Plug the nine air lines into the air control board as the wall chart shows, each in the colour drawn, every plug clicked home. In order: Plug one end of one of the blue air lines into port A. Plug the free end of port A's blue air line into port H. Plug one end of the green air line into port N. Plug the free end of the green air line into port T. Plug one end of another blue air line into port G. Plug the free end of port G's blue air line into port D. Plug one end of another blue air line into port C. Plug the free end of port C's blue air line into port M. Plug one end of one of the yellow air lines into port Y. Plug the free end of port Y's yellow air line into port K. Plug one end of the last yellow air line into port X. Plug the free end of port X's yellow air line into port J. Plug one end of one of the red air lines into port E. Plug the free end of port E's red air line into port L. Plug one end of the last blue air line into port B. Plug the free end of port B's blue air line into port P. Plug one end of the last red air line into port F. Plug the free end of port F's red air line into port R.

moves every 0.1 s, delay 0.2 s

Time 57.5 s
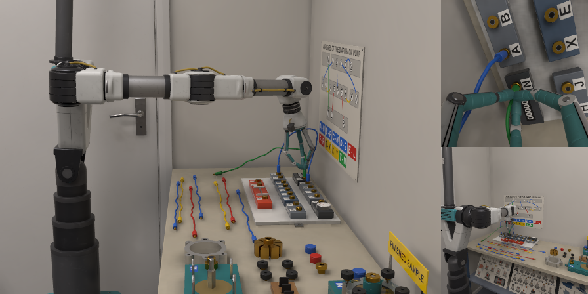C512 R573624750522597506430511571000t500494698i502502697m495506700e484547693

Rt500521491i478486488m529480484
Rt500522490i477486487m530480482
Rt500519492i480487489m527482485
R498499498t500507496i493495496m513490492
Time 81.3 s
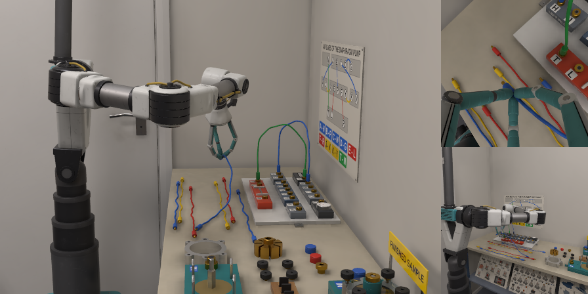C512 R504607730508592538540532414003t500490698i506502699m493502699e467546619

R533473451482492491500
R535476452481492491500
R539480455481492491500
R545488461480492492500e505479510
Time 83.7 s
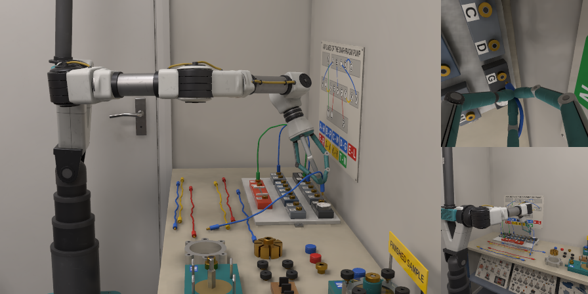C512 R577617683537586465567449446001t500493698i506501699m493501700e482540652

R498509504
R499506501501500501500
R499503499
R499502498
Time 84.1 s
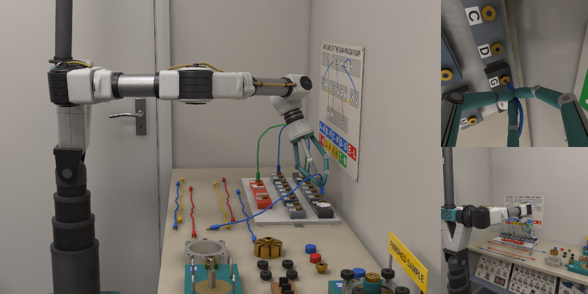C512 R577620684535587466568451446001t500493698i506501699m493501700e483541653

R499504499
R499505501
R498504502m511496496
hold
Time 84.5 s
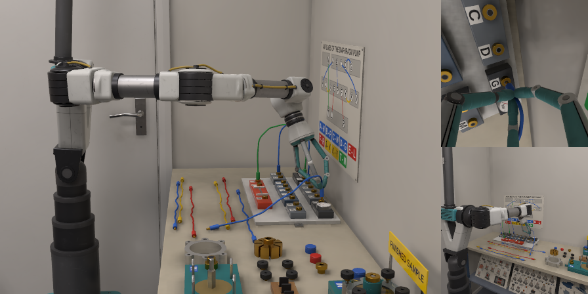C512 R577621683535587466568451445001t500493698i506502699m493501700e483542653

hold
R499502500
hold
hold
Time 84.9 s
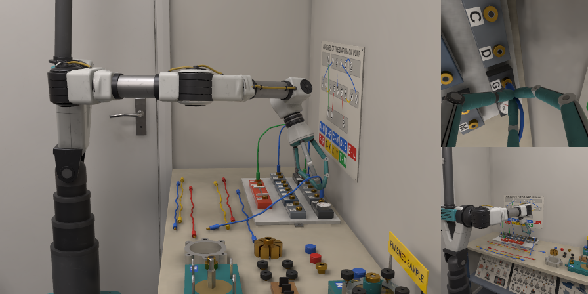C512 R577622683535587466568451445001t500494698i506502699m493502700e483542653

R500502499505500505500
R501503497509499509500
R502503495513499513500
R502503495514499514500
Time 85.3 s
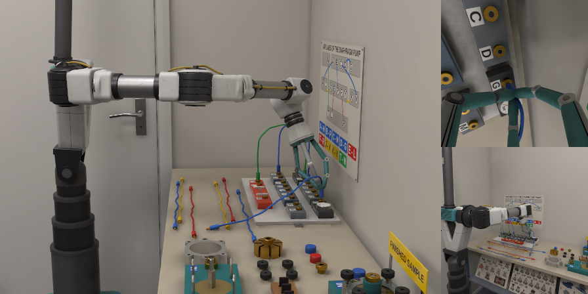C512 R577622683533589468569454444001t500494698i506502699m493502700e483543653

R503503495514499514500
R502504496513499513500
R501504497510500510500
hold
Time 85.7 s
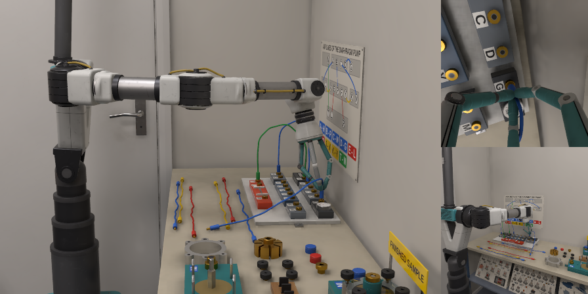C512 R578622683519597483575475439001t500494698i507502699m493502700e483545657

Rt500503499i488495496m512495496
Rt500504499i486494495m514494495
Rt500505498i485493494m515493494
Rt500506497i483492493m517493493
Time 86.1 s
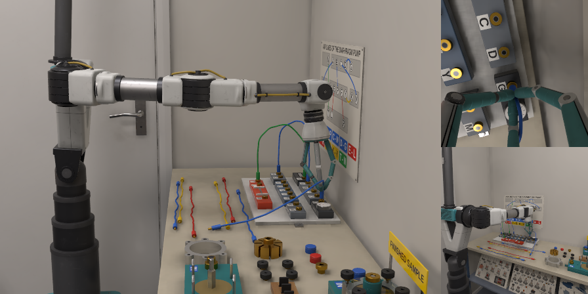C512 R578622682513599490577484438001t500494698i507502699m493502700e484546660

R497506501t500507497i482492492m518492492
R497509501t500508497i481491492m519491492
R496512501t500509497i479490491m521490491
R497514501t500510496i478489490m522490490
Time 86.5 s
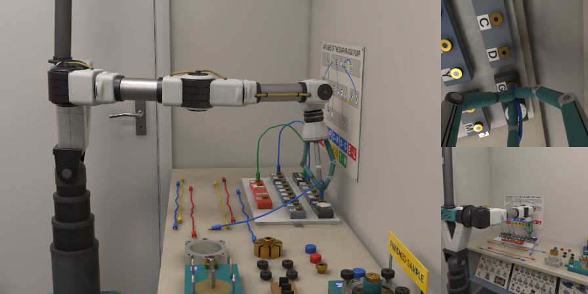C512 R578623682513599490577484438001t500495697i507502699m493502699e484546660

R497515501t500511496i477489490m524489490
R498514501t500512496i475488489m525488489
R497511501t500513495i474487488m526487488
R497508501t500514494i473486487m527486487
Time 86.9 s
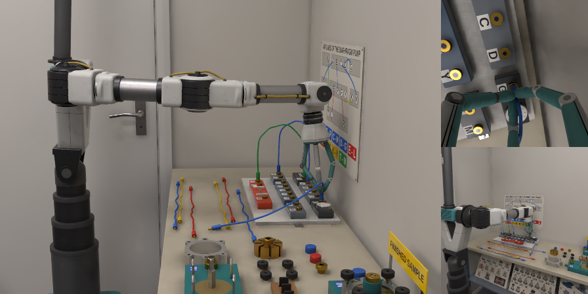C512 R578624682513599490576483438000t500495697i507502699m493502699e484547660

R497505501i472485486m529485486
R498501501t500515493i470484485m530484485
R497498501t500516493i469484484m531484484
R497497501t500518492i468483483m532483483
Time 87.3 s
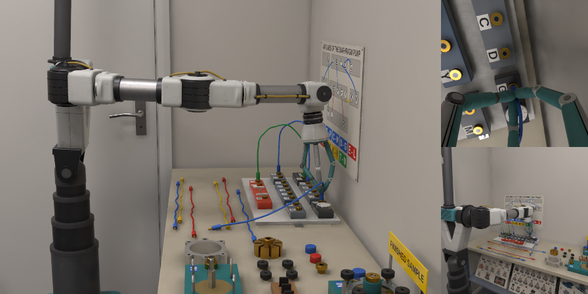C512 R578624682513599490577483438000t500495697i507502699m493502699e484547660

Ri467483482m534483482
R497497501t500520491i465482481m535482481
Rt500521490i464481480m536481480
Rt500522490i463481479m537481479
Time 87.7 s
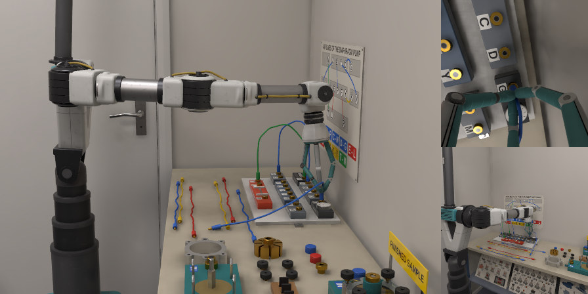C512 R578624682512599490577484438000t500495697i507502699m493502699e484547659

Rt500523489i462480478m538480478
Ri461479477m540479477
hold
R497498501t500515493i471485484m529485484
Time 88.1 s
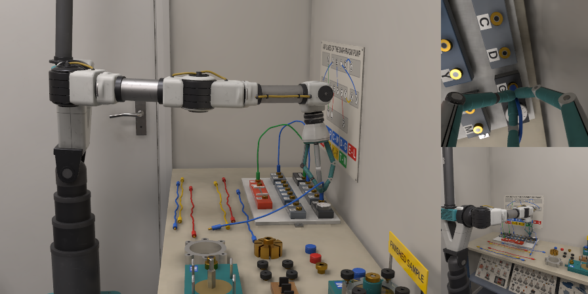C512 R578624682512599490577484438000t500495697i507502699m493502699e484546659

Rt500500499i491497495m509497495
Rt500489503i506506500m494506500
R496498502t500487503i509507500m492508500
R492495505i509508502m491508501
